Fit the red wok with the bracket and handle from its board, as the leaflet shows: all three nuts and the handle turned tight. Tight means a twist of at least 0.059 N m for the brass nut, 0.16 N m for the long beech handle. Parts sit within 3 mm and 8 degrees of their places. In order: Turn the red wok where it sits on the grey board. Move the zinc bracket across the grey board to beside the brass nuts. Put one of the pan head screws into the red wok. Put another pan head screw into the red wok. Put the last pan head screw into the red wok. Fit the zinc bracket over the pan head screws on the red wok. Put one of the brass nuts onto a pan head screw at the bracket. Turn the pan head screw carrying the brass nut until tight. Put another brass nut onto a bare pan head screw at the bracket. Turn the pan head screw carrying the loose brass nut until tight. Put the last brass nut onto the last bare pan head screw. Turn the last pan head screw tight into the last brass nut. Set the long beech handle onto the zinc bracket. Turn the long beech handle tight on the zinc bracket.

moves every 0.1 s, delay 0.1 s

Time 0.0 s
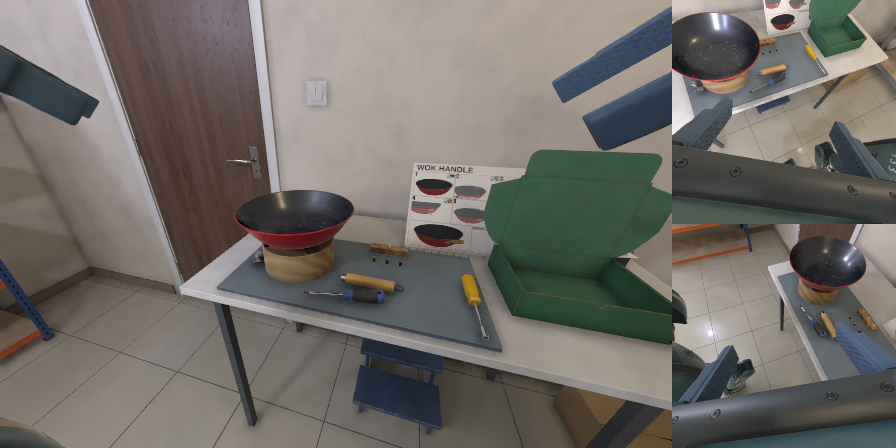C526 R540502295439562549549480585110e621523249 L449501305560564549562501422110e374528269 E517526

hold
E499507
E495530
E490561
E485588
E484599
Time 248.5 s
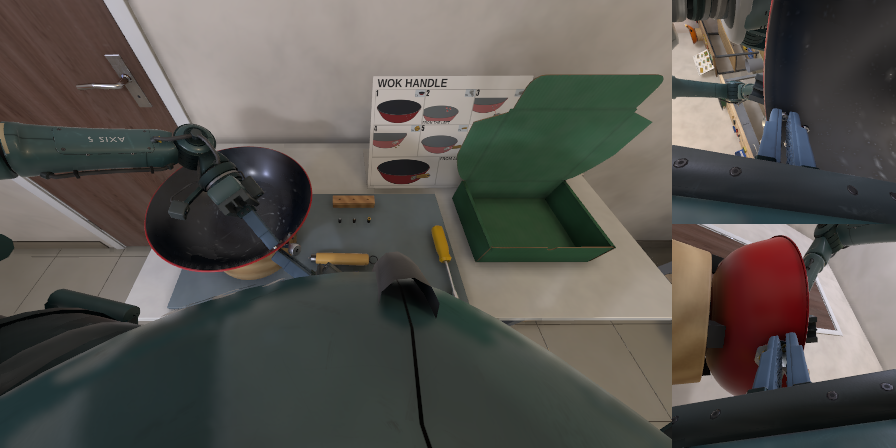C555 R472599302422455544506425434007e577610237 L473597306561553441492578562007e384540297 E512555

L500501500536531465500
L500501500537531465500e500504499
L501501500537531465500
L501501501537531464500
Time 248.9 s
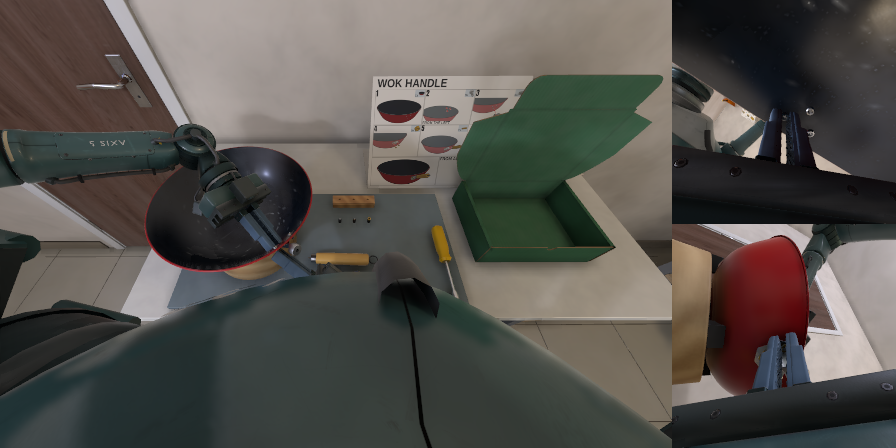C555 R473599302422455544506425434007e577610237 L472597306561553441555525579007e383543296 E512555

L501501501536531465500
L501501501537531465500
L501501501538531464500
L501501501537530464500e499503498
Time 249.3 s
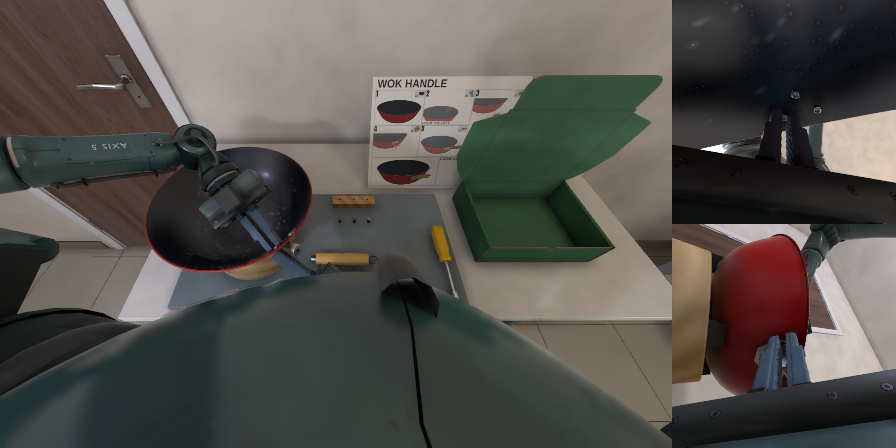C555 R473599302423455544506425434007e577610237 L472597306560553440579453539007e383546295 E512555

L501500500537531464500
L501500500536531465500
L501500500537531464500
L502500500537531464500
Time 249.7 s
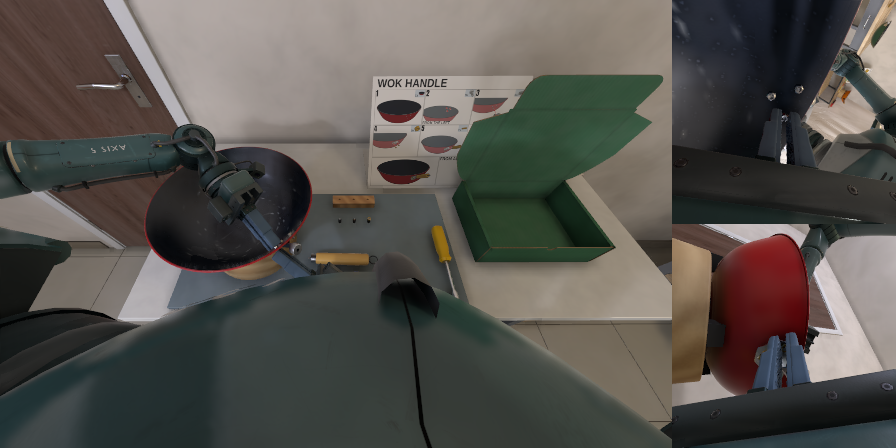C555 R473599302423454544506425434007e577610237 L472597306560553441545416470008e383548294 E512555

L502500500537531463500
L502499500536531464500
L502499500537531463500e500503499
L501500499537532464500
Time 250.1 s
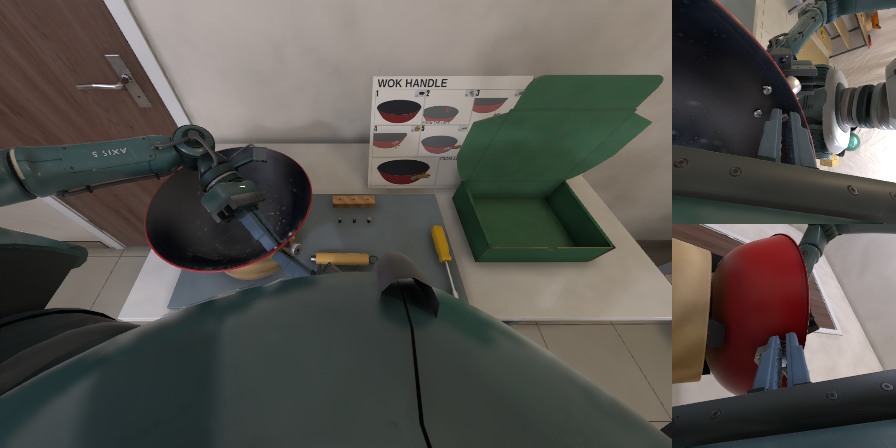C555 R473599302423454544506425434007e577610237 L472597306561553441478440423007e383551293 E512555

L500500500537532464500
L501500500537531464500
L501500500537531464500
L501500500537531464500
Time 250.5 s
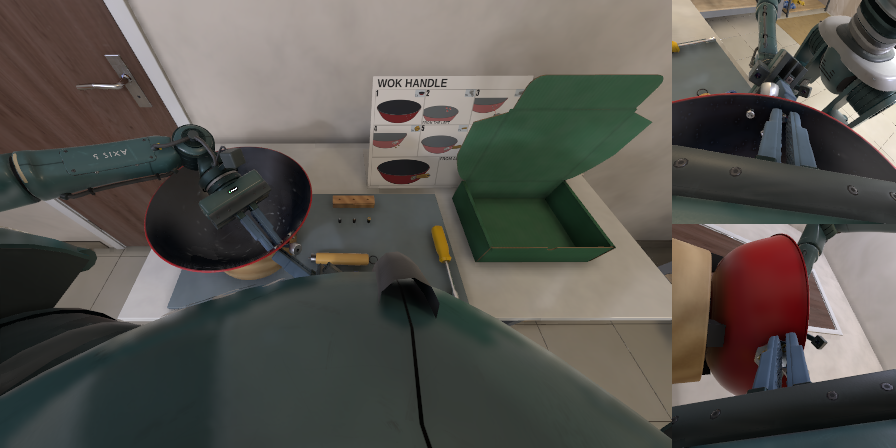C555 R473599302423455544506425434007e577610237 L472597306561553441427509432007e382552292 E512555

L501500500537531464500
L502500500538531464500e501503500
L502500500530525471500
L502500500516513485500
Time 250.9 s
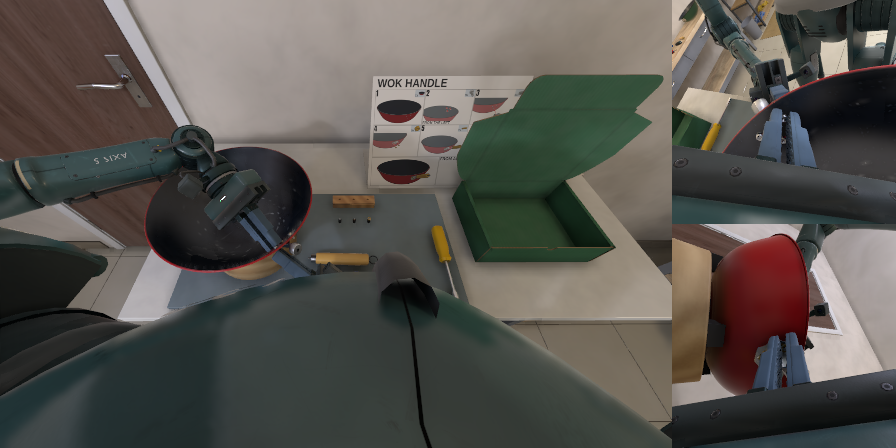C555 R473599302423454544506425434007e577610237 L472597306561553441430571491007e382554291 E512555

L502500500505504495500
hold
hold
L500500500500500500500
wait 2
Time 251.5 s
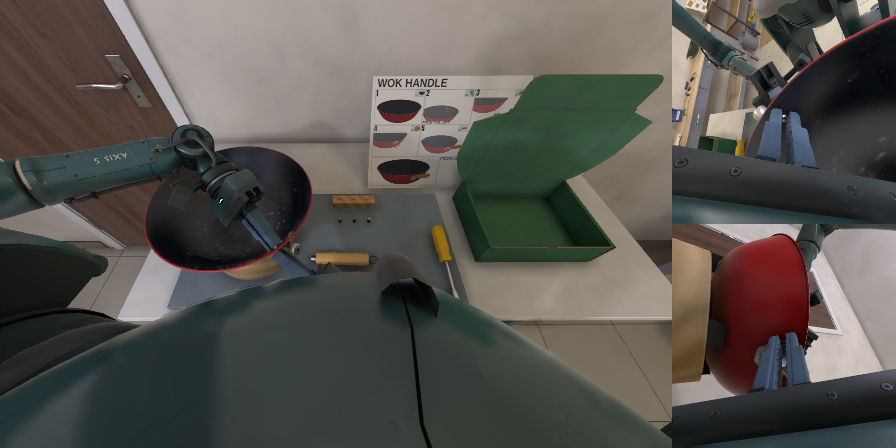C555 R473599302423455544506425434007e577610237 L472597306561553441441580510007e382555291 E512555

hold
R499500500502501498500 L500500500500500500510
R499500500504503497500 L500500500499498501506
R500500500504503496500 L501499500492492507500
R500500500504503496500 L501499501486485513500
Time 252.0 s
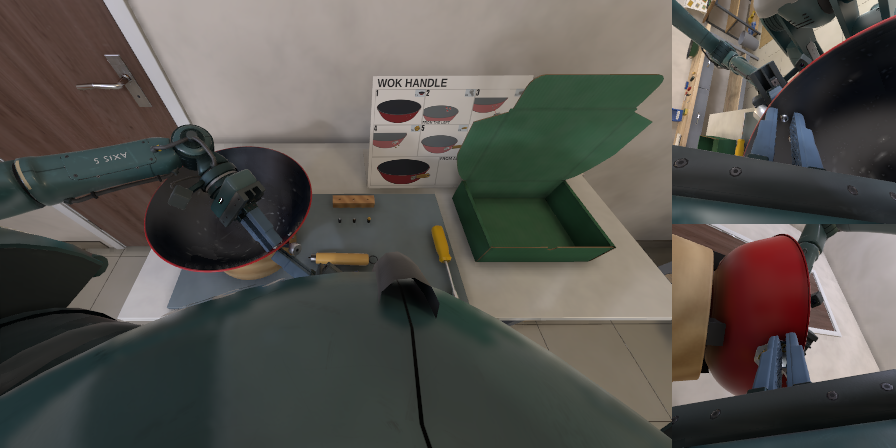C555 R473599302423455545503427432007e577611236 L472597306561553441440580509013e382555291 E512555

R500500500504503497500 L500499501483482515500
R500500500504503497500 L499500500481480517500
R500501500504503496500 L499500500474476523500
R500501500505503496500 L500500500466471529500
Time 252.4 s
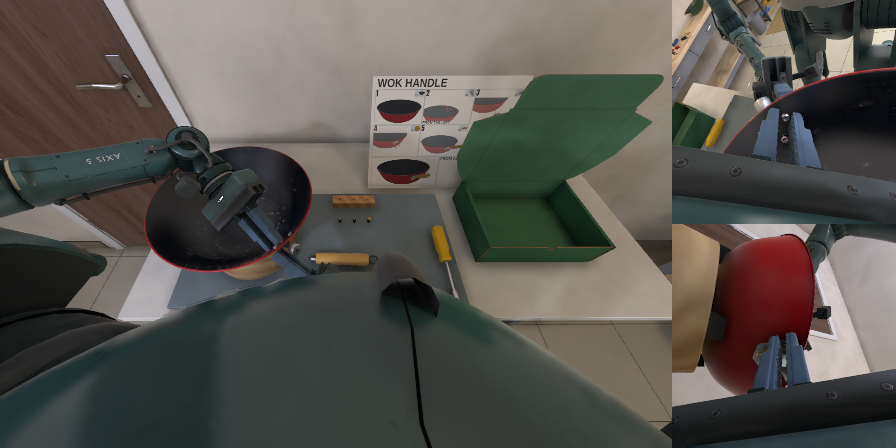C555 R473599302423456546497431428007e577611235 L472597306564553444427563475013e381553290 E512555

L500500500462470532500
R500500500501501499500 L500500500460469533500
L500500500461469533500
L500500500461468533500
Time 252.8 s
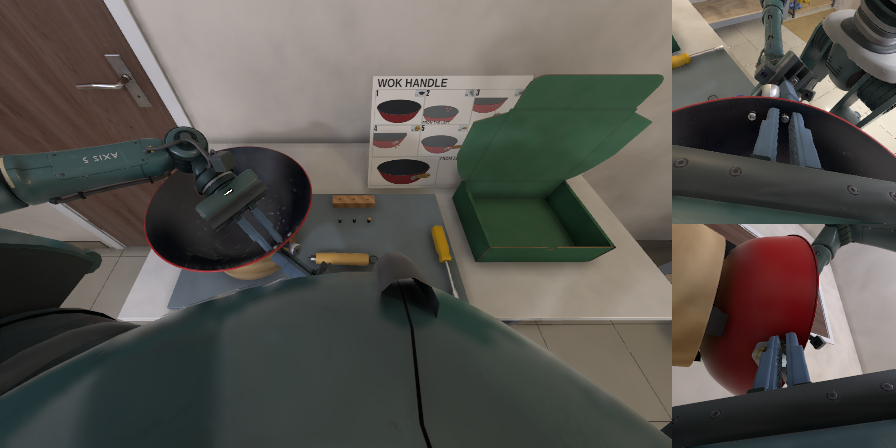C555 R473599302422457546492434425007e576611234 L472597306565553445435501424013e381552290 E512555

L500500500461468533500e500493502
L500500500461469533500
L500500500460469533500
L500500500460468533500
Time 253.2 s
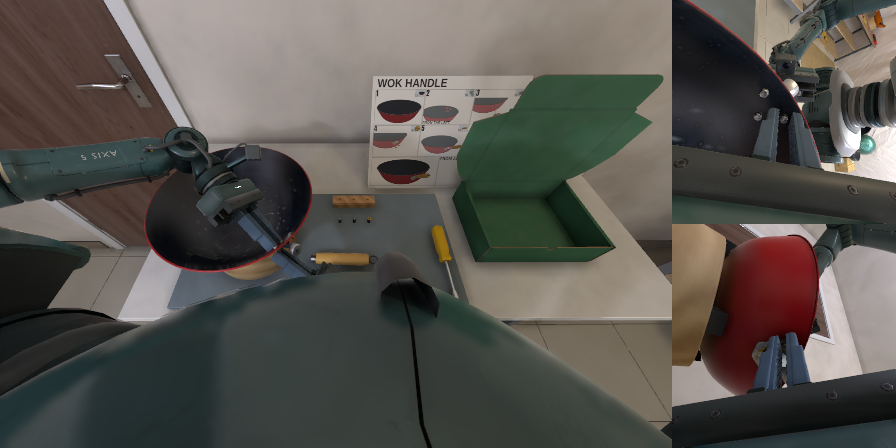C555 R473599302422457546492434425007e576611234 L472597306565553445490435425013e381549291 E512555

L500500500461468533500
L499500500461469534500
L500500500461469533500
L500500500461469533500e501494503
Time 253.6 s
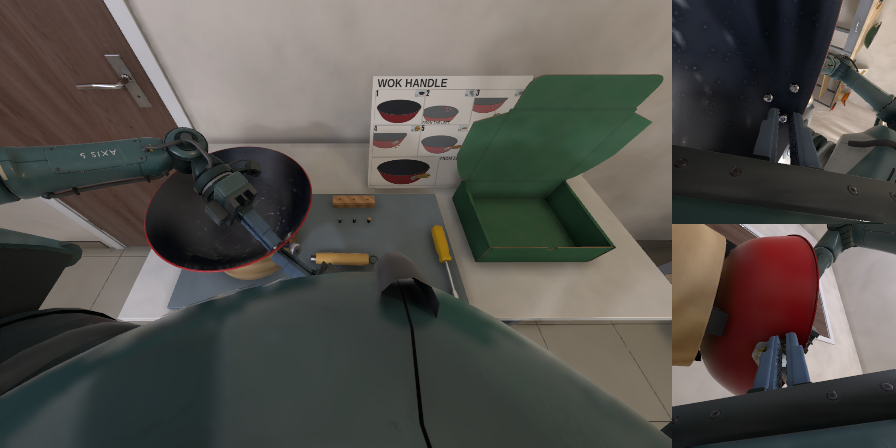C555 R473599303422457546492434425007e576611234 L472597306565553445552417482013e381548291 E512555

L500500500461469533500
L500500501461468534500
L500500500461468533500
L500500500460468533500
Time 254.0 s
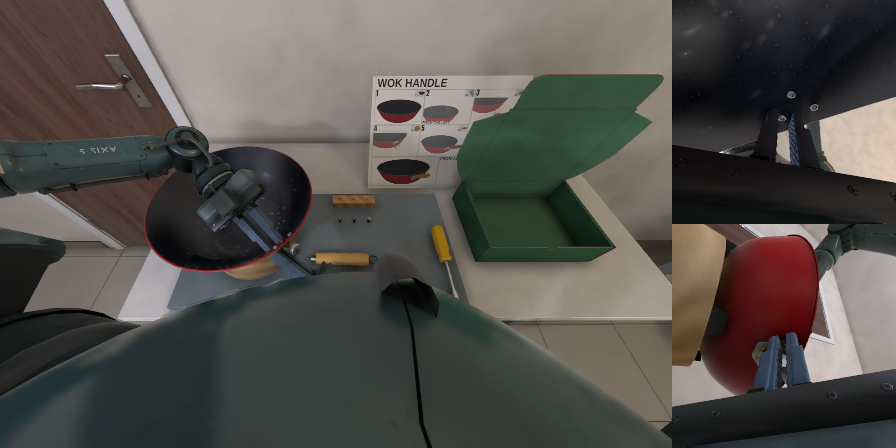C555 R473599302422457546492434425007e576611234 L472597306565553445576461552013e381546292 E512555

L500500500461469533500
L500500500461469533500e501493503
L500500500460468533500
L500500500460468533500
